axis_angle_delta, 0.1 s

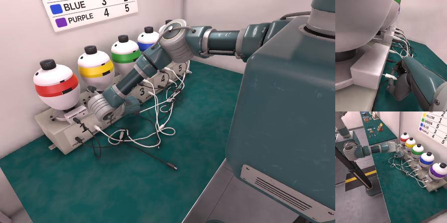R 615 -87 32, 37 -24 -90, -13 -97 21, 0, tips 17 36 106, 19 55 109, 7 45 62, -10 43 56, -22 42 51. Base. Camera 63 287 538, 51 -59 -62, -77 -64 -3

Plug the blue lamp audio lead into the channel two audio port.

position: 0.3 0.0 0.0; rotation: -0.01 -1.00 -0.03 0.1; gripper: 0.0; thumb: 0.4 2.4 -1.7; index: 0.5 -2.4 -1.8; middle: 0.0 0.0 0.0; ring: 0.0 0.0 0.0; little: 0.0 0.0 0.0
base: 0.0 0.0 0.0
